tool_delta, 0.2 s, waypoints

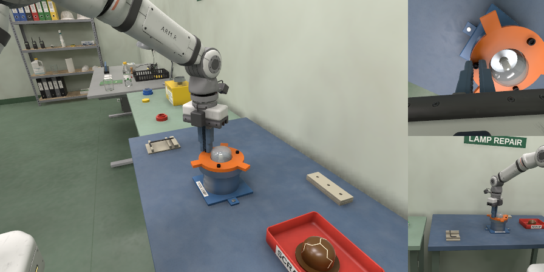R -6 310 590, 0 100 0, 86 0 -52, 9. Camera 419, -2 42 91, 100 4 0

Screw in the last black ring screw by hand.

R500500500500500501491
